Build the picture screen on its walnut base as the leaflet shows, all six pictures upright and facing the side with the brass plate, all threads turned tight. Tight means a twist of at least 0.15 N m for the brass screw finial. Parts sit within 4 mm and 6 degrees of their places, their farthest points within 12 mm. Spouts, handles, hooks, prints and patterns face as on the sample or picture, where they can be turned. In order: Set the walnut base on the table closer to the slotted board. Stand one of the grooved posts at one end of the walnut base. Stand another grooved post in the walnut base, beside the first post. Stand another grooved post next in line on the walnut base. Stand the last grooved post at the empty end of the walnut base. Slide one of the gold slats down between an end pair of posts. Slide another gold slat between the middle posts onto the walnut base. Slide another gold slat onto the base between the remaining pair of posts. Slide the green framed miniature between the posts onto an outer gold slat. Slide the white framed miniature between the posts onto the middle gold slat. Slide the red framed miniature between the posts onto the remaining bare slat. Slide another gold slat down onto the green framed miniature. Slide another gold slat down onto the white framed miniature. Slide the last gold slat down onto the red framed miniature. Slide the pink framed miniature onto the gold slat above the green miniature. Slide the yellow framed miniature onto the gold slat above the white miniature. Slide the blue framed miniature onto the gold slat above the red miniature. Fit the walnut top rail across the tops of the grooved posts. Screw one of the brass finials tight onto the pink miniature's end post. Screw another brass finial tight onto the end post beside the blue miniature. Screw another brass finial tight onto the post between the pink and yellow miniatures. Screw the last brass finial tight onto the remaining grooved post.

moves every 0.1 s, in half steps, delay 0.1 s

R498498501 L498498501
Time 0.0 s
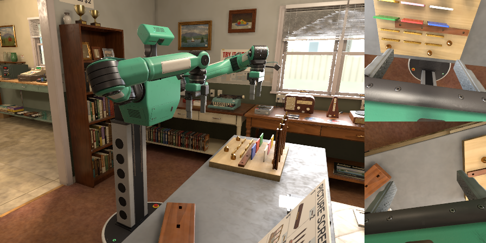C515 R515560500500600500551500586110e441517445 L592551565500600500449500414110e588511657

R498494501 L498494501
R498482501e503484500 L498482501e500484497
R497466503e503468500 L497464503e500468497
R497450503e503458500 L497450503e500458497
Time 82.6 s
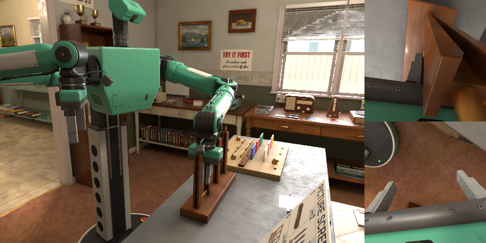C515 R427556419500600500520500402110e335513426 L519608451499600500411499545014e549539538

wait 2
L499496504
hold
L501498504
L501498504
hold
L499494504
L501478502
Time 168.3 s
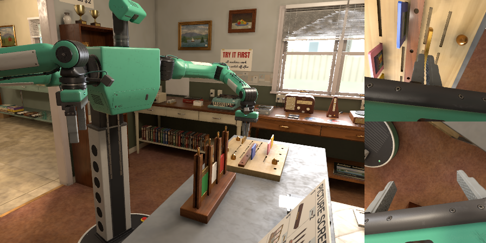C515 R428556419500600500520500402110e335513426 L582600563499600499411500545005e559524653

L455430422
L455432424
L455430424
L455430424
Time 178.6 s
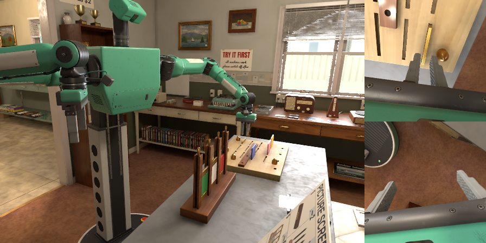C515 R428556419500600500520500402110e335512426 L595615610499600498411500545018e542517675

L497526499
L497530499
L499526498
L498522501
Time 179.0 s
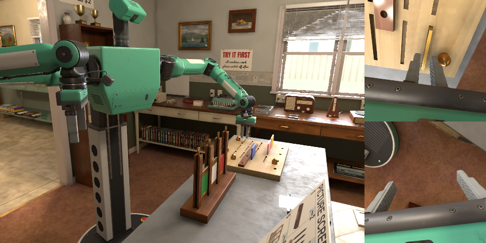C515 R428556419500600500520500402110e335512426 L595621610499600498411500545018e544518673

L498518501
hold
hold
L498498501
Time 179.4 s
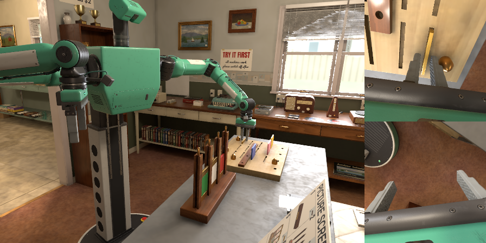C515 R428556419500600500520500402110e335512426 L595623610499600498411500545018e545519672

L498498501501502497482
hold
L498498501500500500500
hold
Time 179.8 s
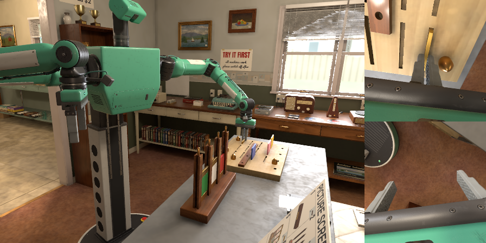C515 R428556419500600500520500402110e335512426 L594623610499600499411500546005e545519672

hold
hold
L497480499
L494462494
L485454473
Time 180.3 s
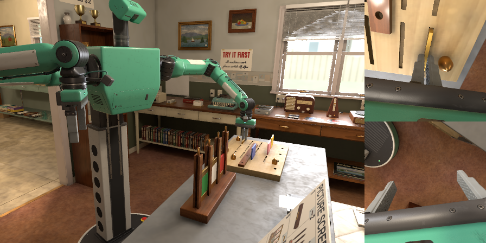C515 R428556419500600500520500402110e335512426 L594622610499600499411500546005e545519673

L475452447
L467450427
L461446416
L458444413
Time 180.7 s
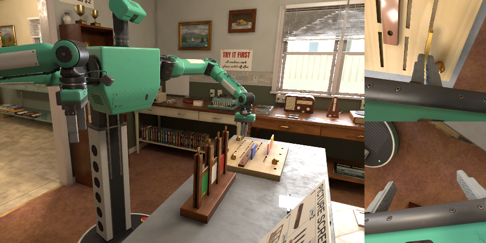C515 R428556419500600500520500402110e335512426 L589611598499600499411500546005e546519671

L458444413
L458444413
Re503500501 L458444413e538504455
L458444413
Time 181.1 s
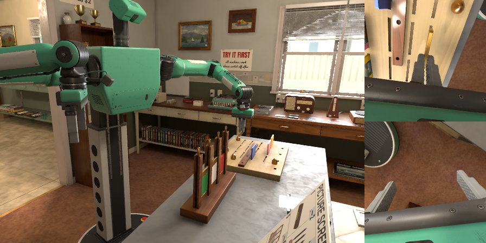C515 R428556419500600500520500402110e335512426 L580599580500600499411500546005e552521664

L460444412
L458446413
L458444413
L459444414e543492424
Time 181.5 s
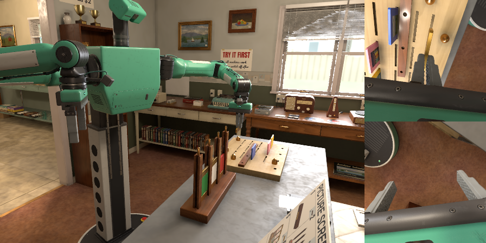C515 R428556419500600500520500402110e335512426 L572588561500600500411500546005e561521651

L460444414
L458444413
L458444413498498501500
L459444414
